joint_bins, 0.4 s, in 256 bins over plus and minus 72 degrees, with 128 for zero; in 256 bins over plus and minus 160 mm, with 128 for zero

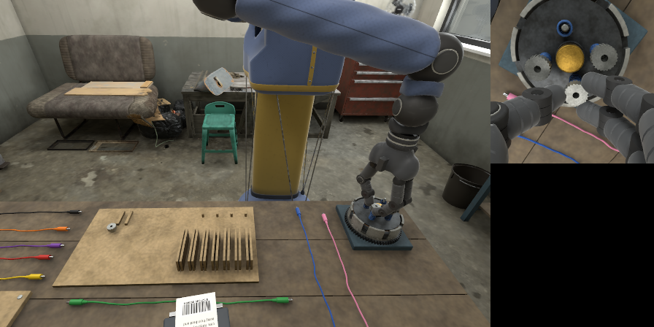R joints 96 6 -106 91 -74 5 145, 730 148 118, 1 0 -100, 86 51 1, 12, tips 0 -18 177, 15 18 179, -15 15 178. Torso joints 733. Base. Camera 1228 -190 579, -82 -1 -57, -2 100 1

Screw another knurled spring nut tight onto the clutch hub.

133 127 122 129 133 133 88 35 128 123 129 128 132 129 128 133 128 128 128 128 128
